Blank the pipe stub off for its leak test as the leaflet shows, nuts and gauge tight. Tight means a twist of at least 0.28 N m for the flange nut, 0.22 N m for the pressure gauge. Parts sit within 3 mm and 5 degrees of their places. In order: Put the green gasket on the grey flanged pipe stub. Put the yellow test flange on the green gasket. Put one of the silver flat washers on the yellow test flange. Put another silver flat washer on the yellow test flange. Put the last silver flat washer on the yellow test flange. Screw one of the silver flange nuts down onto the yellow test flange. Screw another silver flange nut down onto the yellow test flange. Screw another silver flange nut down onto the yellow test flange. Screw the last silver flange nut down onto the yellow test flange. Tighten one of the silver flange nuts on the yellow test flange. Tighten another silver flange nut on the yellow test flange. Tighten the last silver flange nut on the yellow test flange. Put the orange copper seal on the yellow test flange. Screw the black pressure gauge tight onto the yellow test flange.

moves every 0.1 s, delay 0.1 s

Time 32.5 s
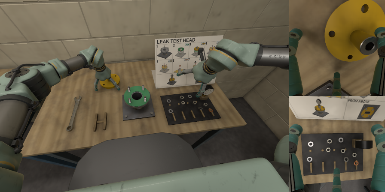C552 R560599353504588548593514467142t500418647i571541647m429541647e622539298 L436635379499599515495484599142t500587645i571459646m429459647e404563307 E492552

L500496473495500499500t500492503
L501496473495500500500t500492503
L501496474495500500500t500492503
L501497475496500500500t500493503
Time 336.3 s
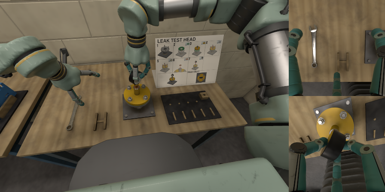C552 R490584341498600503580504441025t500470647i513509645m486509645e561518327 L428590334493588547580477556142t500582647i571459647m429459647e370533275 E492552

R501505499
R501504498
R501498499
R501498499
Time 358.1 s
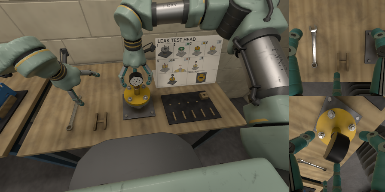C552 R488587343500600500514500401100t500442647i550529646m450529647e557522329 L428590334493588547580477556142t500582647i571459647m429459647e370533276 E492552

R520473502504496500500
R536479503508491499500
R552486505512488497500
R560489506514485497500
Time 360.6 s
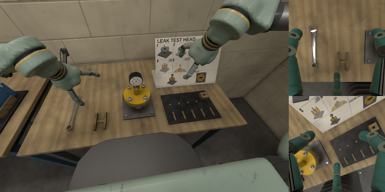C552 R547575352498588547561539431100t500442647i550529646m450529647e614519300 L428590334493588547580477556142t500582647i571459647m429459647e369533276 E492552

done
